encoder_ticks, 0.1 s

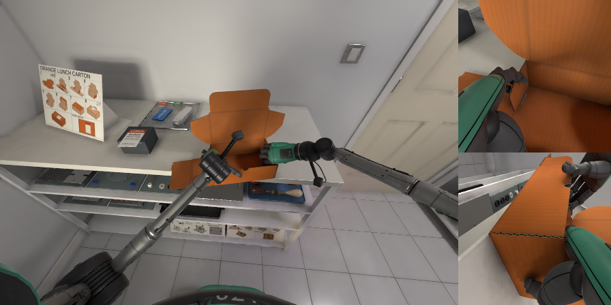R joints 55 48 -73 82 118 -33 -118, 567 -128 936, 67 21 -71, -25 97 6, 8, tips 14 37 122, 21 60 124, 4 59 125, -13 59 121, -27 60 110. L joints 18 13 -39 108 -14 -82 99, 505 43 959, 38 -41 -83, -68 -73 5, 96, tips 14 35 108, 21 -122 113, 4 -128 112, -12 -124 110, -29 -120 90. Torso joints 365. Base. Head 3 43. Camera 91 5 1426, 71 4 -70, 6 -100 0
2672,2594,1223,2986,3386,1672,707,8,14,37,122,21,60,124,4,59,125,-13,59,121,-27,60,110,2253,2193,1606,3281,1887,1110,3173,96,14,35,108,21,-122,113,4,-128,112,-12,-124,110,-29,-120,90,365,0,0,2048,2086,2538

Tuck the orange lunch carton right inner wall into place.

2652,2583,1231,2968,3394,1677,671,0,18,52,116,21,56,122,4,54,122,-12,56,120,-27,60,110,2252,2188,1615,3270,1903,1115,3178,96,14,34,109,3,-142,92,13,-93,119,-12,-124,111,-29,-120,90,364,0,0,2048,2085,2538
